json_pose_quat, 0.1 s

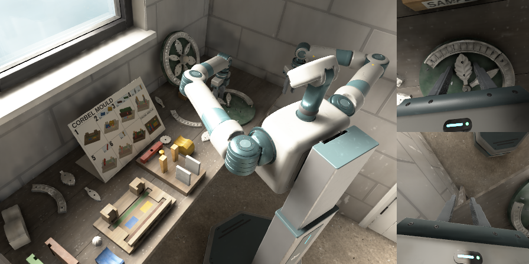R 485 -483 87, 0 0 -100, 30 96 0, 41. L 664 -119 30, 0 0 -100, 41 -91 0, 62. Base. Camera -373 756 1116, 57 -42 -71, -53 -84 7
{"right": {"position": [0.485, -0.483, 0.087], "rotation": [0.001, 0.149, 0.989, 0.002], "gripper": 0.041}, "left": {"position": [0.664, -0.119, 0.030], "rotation": [0.000, -0.978, -0.208, 0.000], "gripper": 0.062}, "base": [0.000, 0.000, 0.000]}

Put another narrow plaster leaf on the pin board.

{"right": {"rotation": [0.001, 0.149, 0.989, 0.001]}, "left": {"position": [0.673, -0.104, 0.069], "rotation": [0.002, -0.979, -0.204, -0.005]}}
